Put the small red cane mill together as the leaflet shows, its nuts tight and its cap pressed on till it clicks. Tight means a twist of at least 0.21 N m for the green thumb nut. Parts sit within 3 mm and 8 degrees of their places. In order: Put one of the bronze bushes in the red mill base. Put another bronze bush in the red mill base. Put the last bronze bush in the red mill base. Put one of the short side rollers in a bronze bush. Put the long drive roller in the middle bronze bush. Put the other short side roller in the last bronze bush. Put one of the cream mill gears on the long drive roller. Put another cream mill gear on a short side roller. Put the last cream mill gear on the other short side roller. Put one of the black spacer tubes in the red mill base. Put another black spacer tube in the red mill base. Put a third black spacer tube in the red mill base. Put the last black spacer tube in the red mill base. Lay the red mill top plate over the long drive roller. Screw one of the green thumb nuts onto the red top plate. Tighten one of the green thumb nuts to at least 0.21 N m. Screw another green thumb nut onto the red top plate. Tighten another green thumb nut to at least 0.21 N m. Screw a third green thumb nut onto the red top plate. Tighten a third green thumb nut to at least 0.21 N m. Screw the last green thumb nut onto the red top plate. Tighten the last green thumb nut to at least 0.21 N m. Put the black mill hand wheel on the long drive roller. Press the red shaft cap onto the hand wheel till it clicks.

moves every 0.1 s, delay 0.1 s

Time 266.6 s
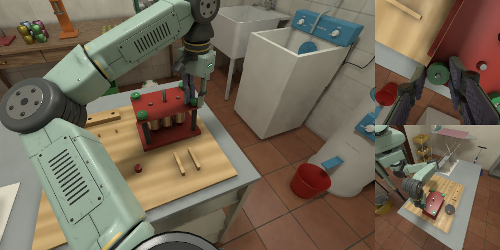C544 R504581362500600500420500560035e436552311 E490545

R500500500500447500500e499480489
R500500500500444500500
R500500500500443500500
R500500501500444500500
R499499501501444500500e501488493
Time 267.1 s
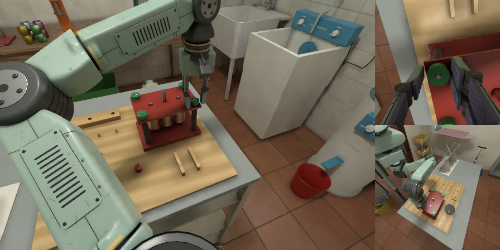C544 R504581362500600500405500470036e437543306 E490545

R499499500501443500500e500493495
R500500500500443500500e499499498
R500500500500445499500e500499499
R500500500500445499500e499501500
R499500500500443500500e500499499
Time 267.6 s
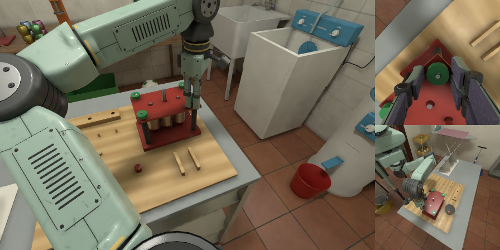C545 R504581362500600500476500403036e437539304 E490545

R500500500500444500500e500503502
R500500500500444500500e500499499
R500500500500444500500e499501500
R499500500500444500500e500497498
R500501500500443500500e499501500
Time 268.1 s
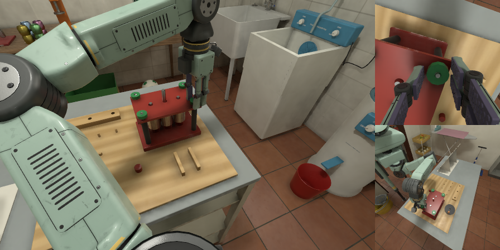C544 R504581362500600500569500428036e437539304 E490545

R500500499500443500500e500499499
R500500499500444500500e499503501
R499500500500444500500e500499499
R500500500500443500500e500500500
R500500500500443500500e500502501
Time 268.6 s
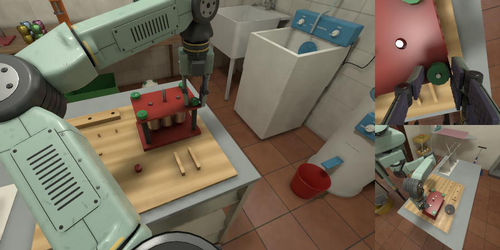C544 R504581362500600500598500521036e437539304 E490545

R501500499500443500500e500501501
R500500500500443500500e500500500
R500499500500443500500e501497499
R500500500500448500464e501497499
R501500500500465500500
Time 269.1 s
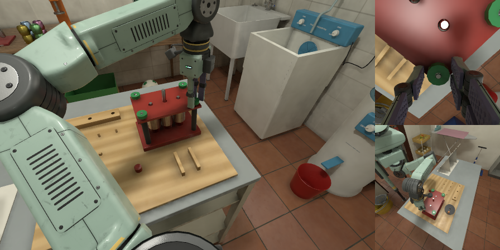C544 R504581362500600500534500594036e437539304 E490545

R500500500500488500500
R500500500500518500500
R499500499500540500500e497519510
R500500499500552500500
R500500499500554500500
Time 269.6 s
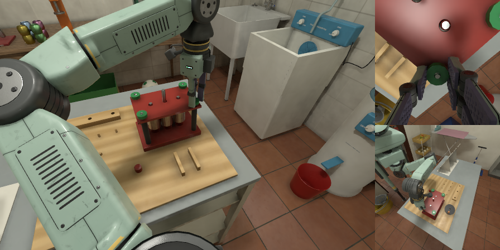C545 R504581362500600500548500588027e436541305 E490545

R500500499500555500500
R499500499499554500500e500506503
R499500499500554500500
R499500500500554500500e500497498
R500500500500554501500
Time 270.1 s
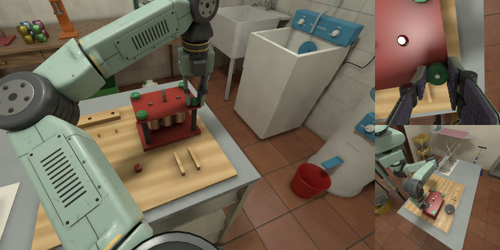C544 R504581362500600500599500510027e436548308 E490545

R500500500500553501500e501498500
R499500500500555501500e500499500
R499500500500554501500e500501501
R499500500500553501500e501499500
R500500500500552501500
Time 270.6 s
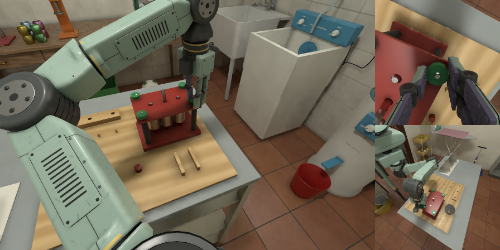C544 R504581362500600500565500424027e436548309 E490545

R500500500500553501500e501497499
R500500500500553500500e500499500
R500500500500553500500e500497499
R500500500500554500500e500500500
R500501500500554500500e500498499
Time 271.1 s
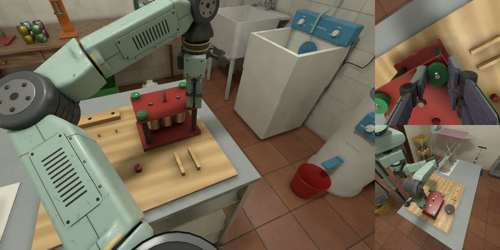C544 R504581362500600500477500403027e436548309 E490545

R500501500500550500500e500498499
R500500500501533500500
hold
R500500500500502500500
hold
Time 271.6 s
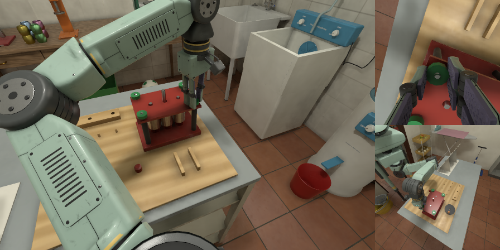C544 R504581362500600500427500431027e436547309 E490545

hold
R500500500500509500500
R501500500500517500500
R501500500500520500500e500501501
R501500500500520500500e500492496
R500500500500521500500
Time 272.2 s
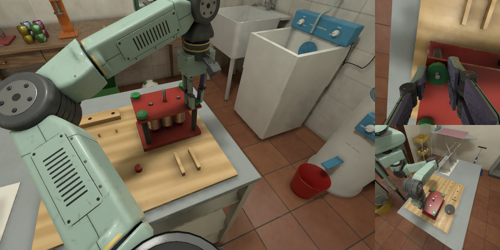C544 R504582362500600500414500449027e436549309 E490545

R500500500500521500500
R501500500500522500500
R501500500500521500500e500504502
R501500500500516500500
R500500500500495500500
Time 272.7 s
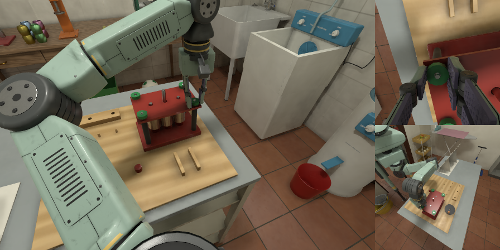C544 R504581362500600500402500483027e436549309 E490545

R500500500500490500500
hold
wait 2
R500500500500499500515
R500500500500499500511
hold
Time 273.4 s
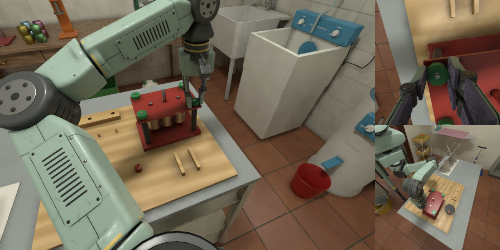C544 R504581362500600500403500476027e436548309 E490545

hold
hold
hold
R500491500
R500482501
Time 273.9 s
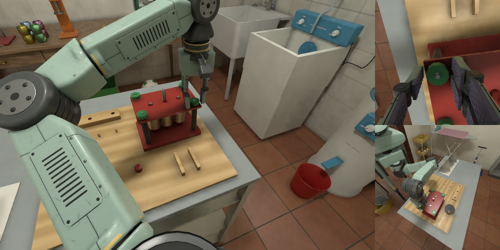C544 R504581362500600500403500476038e436548309 E490545

R499482507501496500500
R497488516501492500540
R492494531500484500540
R488497542500478500540
R483499546500475500540
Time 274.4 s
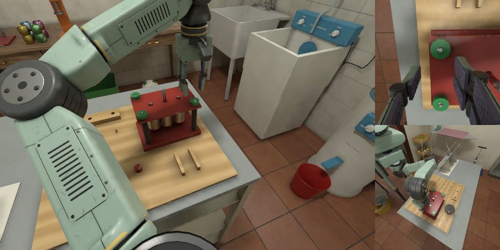C544 R502574371500600500408500460049e440544311 E490545

R478500543501476500540
R476501536501478500540
R477501527501482500538
R470502524501480501500
R461503524501477501500
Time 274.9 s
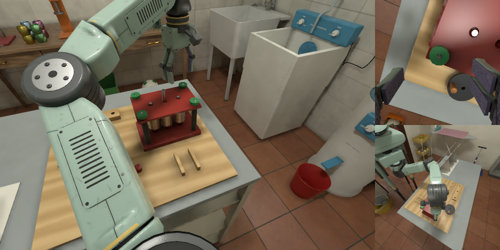C544 R490574390501600499430500428093e447543316 E490545

R453507520501474500500
R449511514501473500500
R448518506500474501500
R453525501500477501500
R464533499501482500500
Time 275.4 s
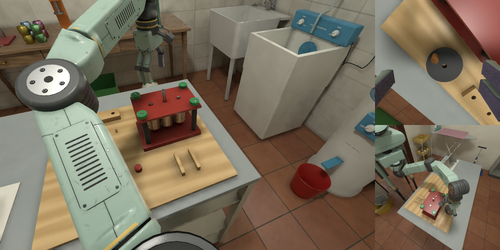C544 R466580397500600499470499405109e444545315 E490545

R477539499501488500500
R490544499
R497547500
R500538500500500500500
R500526500
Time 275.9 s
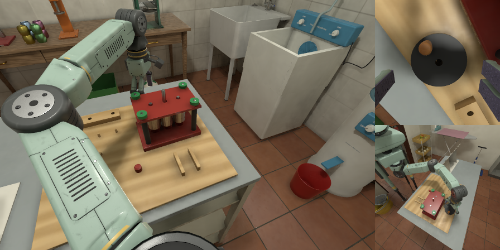C544 R457602397500600500484500401109e435555311 E490545

R500512500
R500504500
hold
hold
R500508499
R500516498
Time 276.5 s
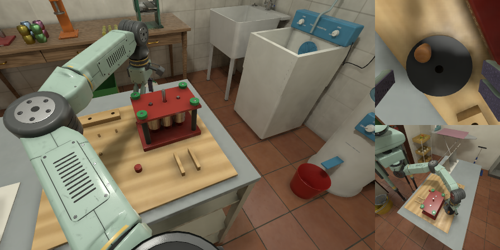C544 R457607397500600500484500401109e433559310 E490545

R500519498
R500515500
R500509500
hold
hold
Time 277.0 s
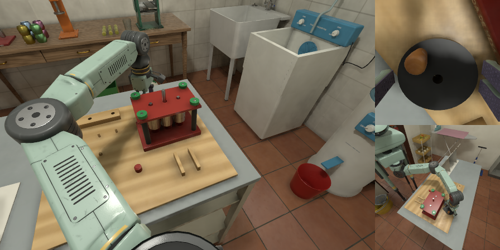C544 R457614396500600500484500401109e432562310 E490545

R500500500500500500478
hold
hold
hold
hold
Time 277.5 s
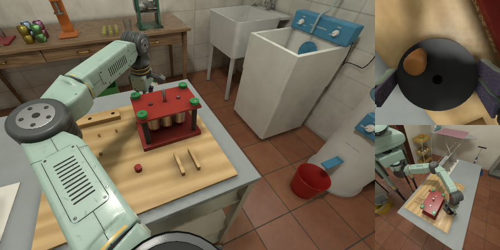C544 R457615396500600500484500401095e432562310 E490545

hold
hold
R501500500500500500492
hold
hold
R500500500
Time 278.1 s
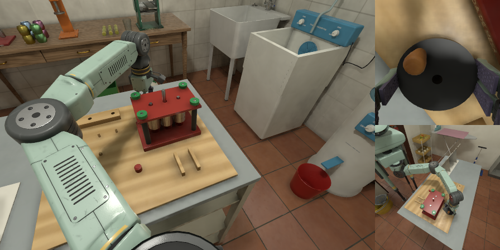C544 R457614396500600500484500401091e432562310 E490545

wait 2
R500490500
R500479500
R500465500
R500457500
R500448500500499500500
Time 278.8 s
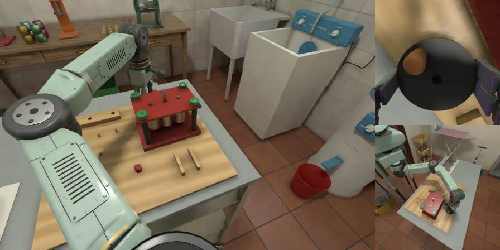C544 R457607396500600500484500401091e433558310 E490545

R501444499500496500500
R505445494500483500500
R509453489500469500500
R511465485500460500500
R511475484499456500500
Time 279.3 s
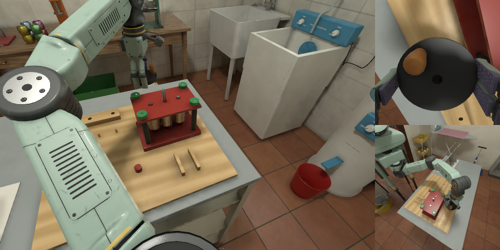C544 R459580394500600500508500400091e438545309 E490545

R512483483499455500500
R512487484500455500500
R513489483500454500500
R512491483500453499500
R513493484500454499500e496494490
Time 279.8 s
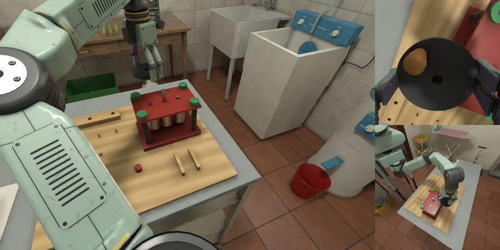C544 R466571385499600500578501437091e438536303 E490545

R512494483499453499500e495496492
R512495484499454500500e495500494
R512495484500454500500e495498493
R513496483500453500500e495501494
R513495483500454499500e496498493
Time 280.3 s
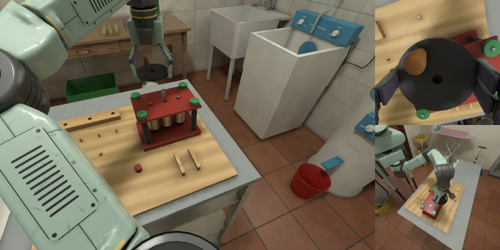C544 R472568377500600500599500516091e436533298 E490545

R513496483499454499500e496501495
R513497483499453500500e497497494
R511499485499458500500e496499495
R509500488500465500500e496502497
R506505492500476499500
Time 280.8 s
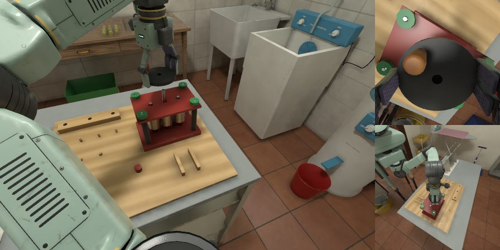C544 R479566368500600500556500583091e433533295 E490545

R503508496500487500500
R501507498499495500500
hold
hold
hold
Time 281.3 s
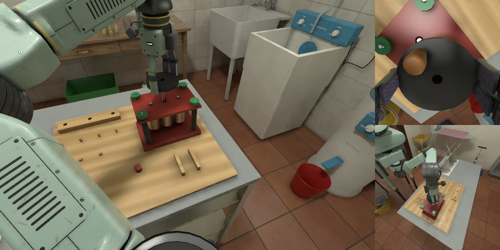C544 R480569366500600500535500594091e432533294 E490545

hold
R500501500500498500500
R500502500500495500500
R500504500
R500506500501498500500
R500511500
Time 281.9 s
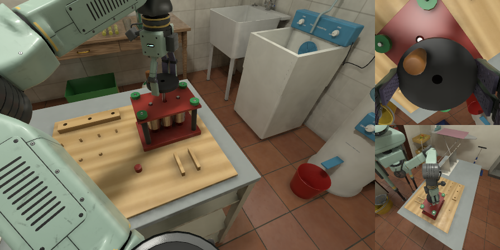C544 R480570366500600500531500595091e432533294 E490545

R500514500500499500500
R500517500
R500519500
R500517500
R500513500
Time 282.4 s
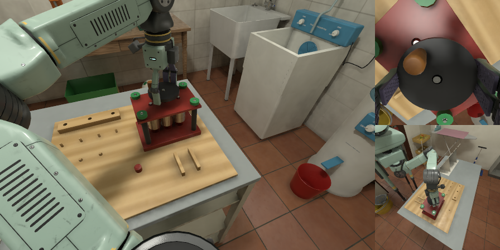C544 R480579366500600500530500595091e430536293 E490545

hold
hold
R500500500
hold
R500500500500500500514
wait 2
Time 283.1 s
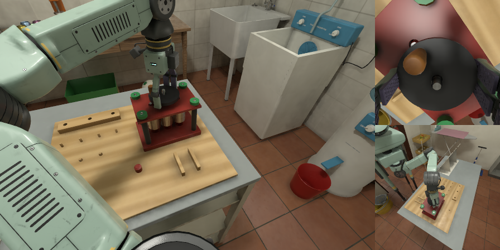C544 R480581366500600500530500595092e429538294 E490545

hold
hold
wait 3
R500500500500500500482
hold
hold
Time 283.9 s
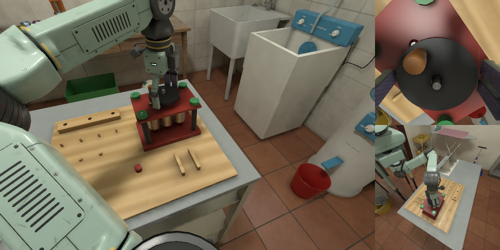C544 R480581366500600500530500595105e429538294 E490545

hold
hold
R500500500500500500492
hold
hold
